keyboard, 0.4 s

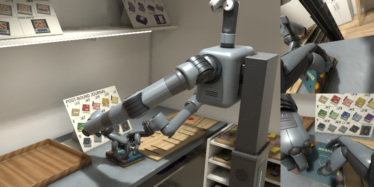R -37 760 1618, -37 85 -37, -66 4 75, 54, tips 20 -1 124, 28 95 125, 6 44 74, -13 41 65. L -73 758 1532, 5 100 -1, -100 5 -8, 0, tips 26 -40 121, 24 -53 121, 6 -61 123, -14 -43 57. Base. Camera 806, 1 27 96, 100 -3 0

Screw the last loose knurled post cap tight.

R> x1 L> z33 thumb -8 38 11 index 2 -20 3 middle 0 -19 6 ring 0 2 8
